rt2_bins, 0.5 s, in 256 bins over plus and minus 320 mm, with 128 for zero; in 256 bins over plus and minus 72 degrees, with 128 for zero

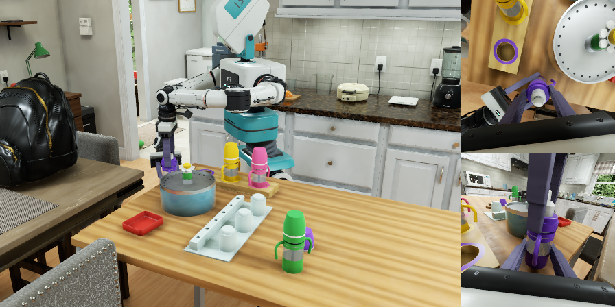R 483 205 35, 13 95 -27, 99 -13 0, 57. L 480 196 111, 0 0 -100, 47 88 0, 58. Base. Camera 877 1780 715, -36 -87 -33, -92 38 0

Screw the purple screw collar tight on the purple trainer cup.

0 128 128 128 128 128 128 106 128 128 128 128 128 128 108 128 128 128
